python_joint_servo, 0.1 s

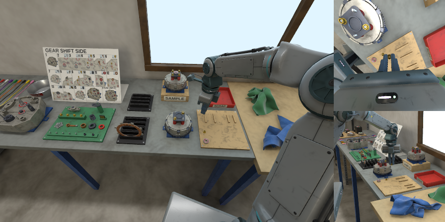R joints 12 27 45 101 -21 61 -40, 508 186 119, 0 0 -100, 99 -16 0, 9. Torso joints 424. Base. Head 21 46. Camera -1 179 616, 65 24 -72, 35 -94 0
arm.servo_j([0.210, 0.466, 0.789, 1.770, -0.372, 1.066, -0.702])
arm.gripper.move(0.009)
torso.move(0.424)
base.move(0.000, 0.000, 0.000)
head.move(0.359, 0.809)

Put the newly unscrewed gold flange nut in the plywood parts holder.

arm.servo_j([0.138, 0.471, 0.656, 1.805, -0.344, 0.989, -0.298])
arm.gripper.move(0.000)
head.move(0.356, 0.809)
